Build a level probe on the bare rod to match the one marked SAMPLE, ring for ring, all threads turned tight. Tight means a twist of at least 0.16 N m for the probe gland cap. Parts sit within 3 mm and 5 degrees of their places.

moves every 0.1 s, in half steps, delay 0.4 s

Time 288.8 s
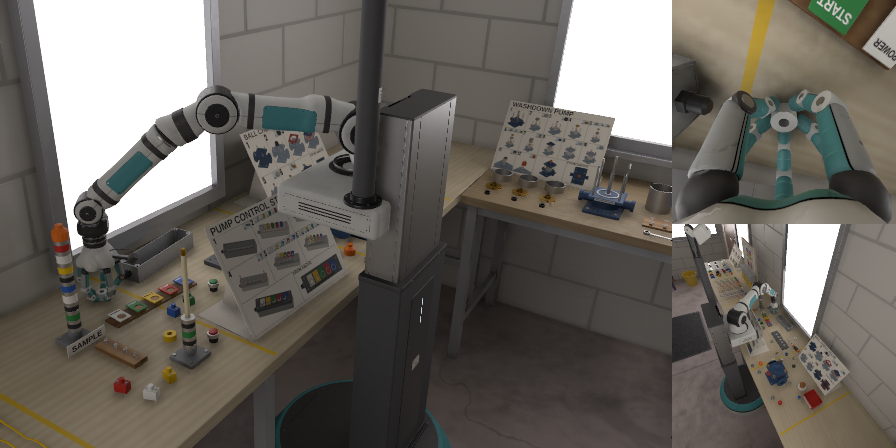C526 R355737621500600500412500453028t500478647i521493647m513517647r487518647l479493647e435612634

R543422467500494500500
R554420456500488500500
R561424451498486499500r514482487l520506488
R562426449498486499500
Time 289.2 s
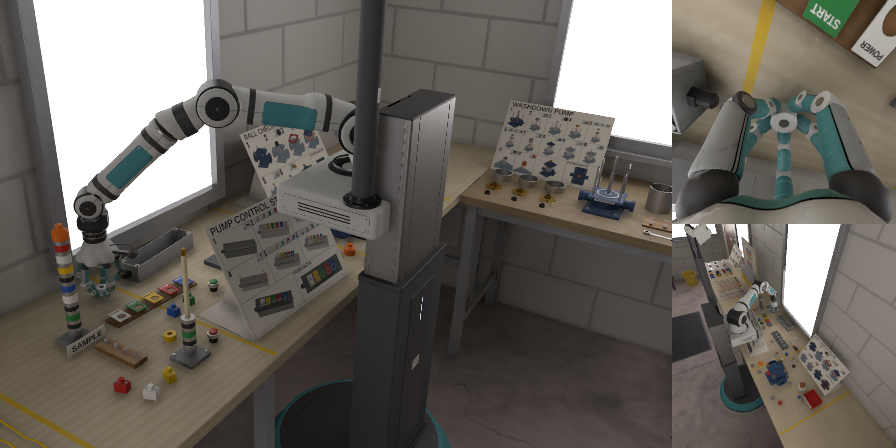C526 R357730619500600500412500452025t500480646i520493646m512516646r488517646l481494646e436603634

R561428451500486500500
R561428451500486500500
R562426449500486497500
R562426449500486497500
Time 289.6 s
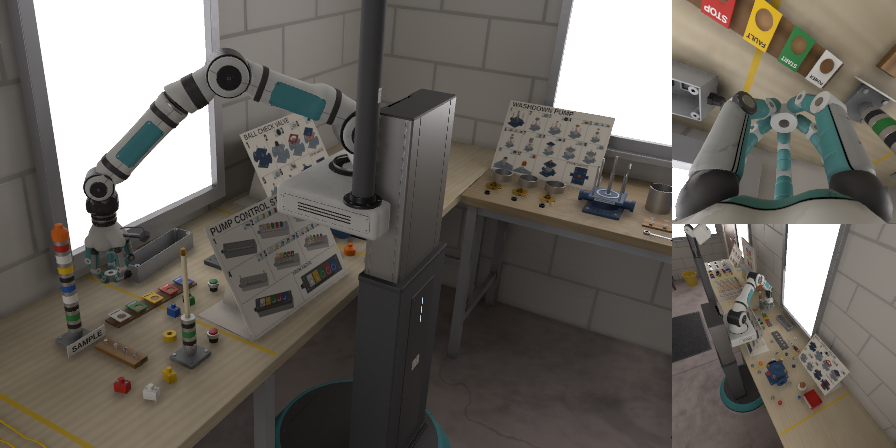C526 R369713609500600500417500444024t500480646i519493646m512516646r488517646l481494646e445584629

R562428449500486500500
R562428449500484500500i481509488l520505488
R562426449500484497500
R564426451500486497500
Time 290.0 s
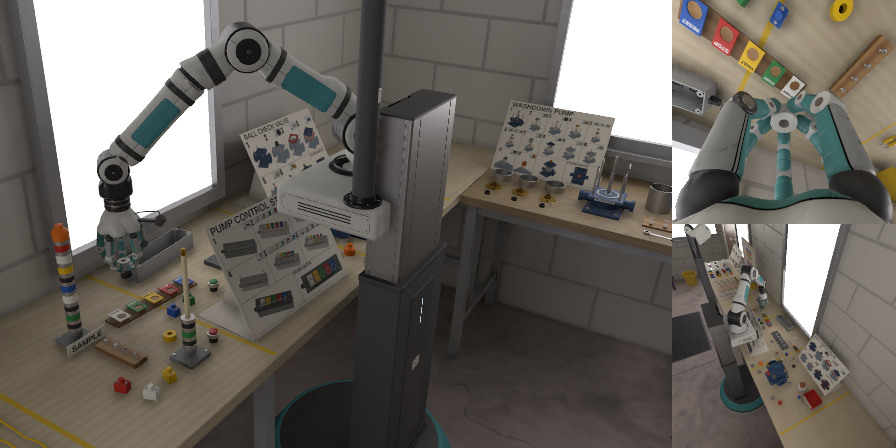C526 R382698598500600500424500436024t500480646i519493646m512516646r488517646l481494646e456569625

R564428451500486500500
R562430449500486500500
R563430448500486500500
R564434446498486499500
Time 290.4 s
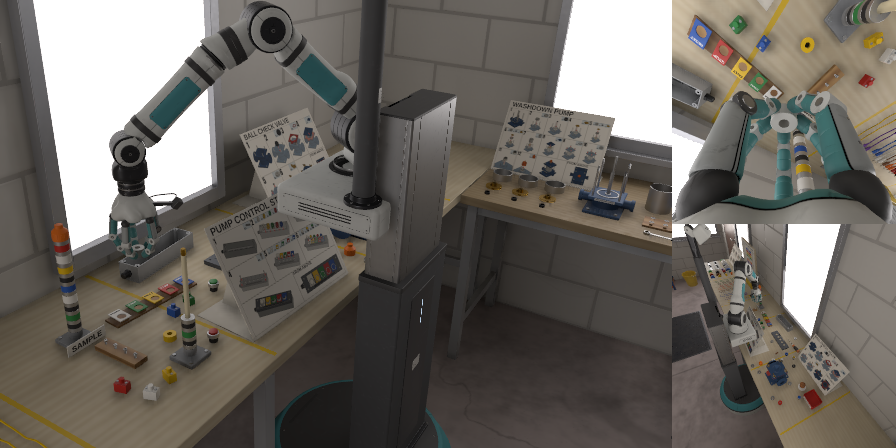C526 R395682587500600500431500427024t500480646i520493646m512516646r488517646l481494646e469558623

R567438446500486497500
R569444444501486498500
R569450444500486500500
R561460451
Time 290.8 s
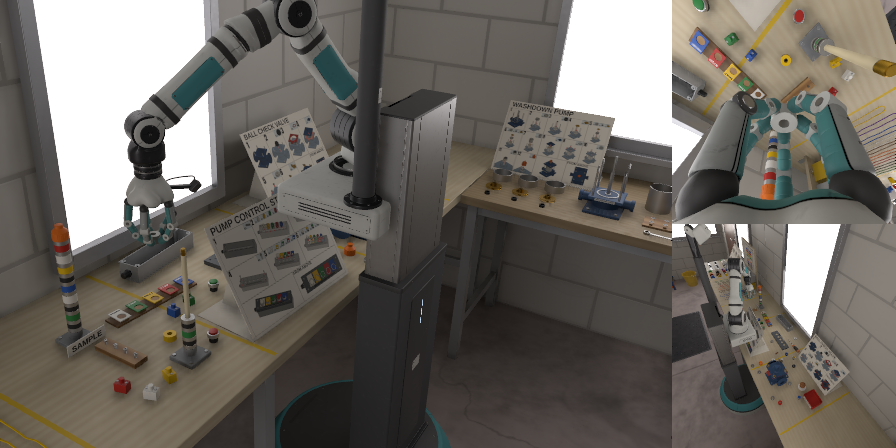C526 R409667575499600500440499420024t500480646i520493646m512516646r488517646l481494646e481550623

R547472463i481509489m486482487l521504488
R525486481
R508496496
R502498501
